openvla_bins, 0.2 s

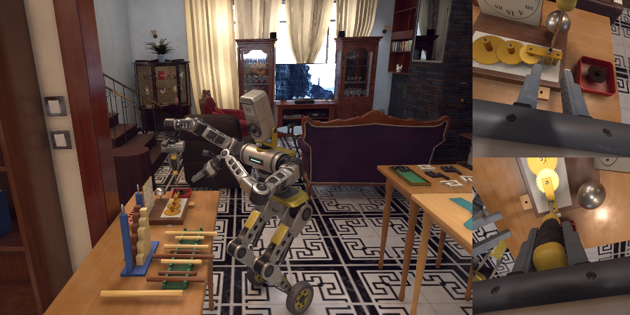R -312 39 1751, 3 96 28, -100 1 4, 29. L -212 108 1770, -81 55 19, 2 -29 96, 26. Base. Camera 1553, -2 -96 -29

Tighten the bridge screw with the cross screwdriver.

128 128 128 129 214 155 44 128 128 128 128 128 128 61 128 128 128
